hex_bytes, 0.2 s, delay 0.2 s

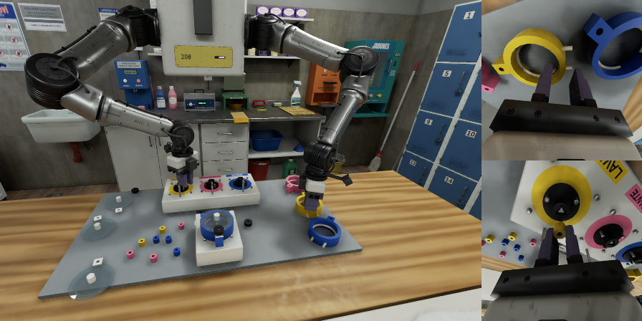R -184 394 674, 0 100 0, 57 0 82, 15. L 242 437 616, 0 100 0, -24 0 -97, 30. Base. Camera 504, 1 42 91, 100 -2 0

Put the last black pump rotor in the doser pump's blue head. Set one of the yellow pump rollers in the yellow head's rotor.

800804860800800800FFF800800800800800800AE3800800800
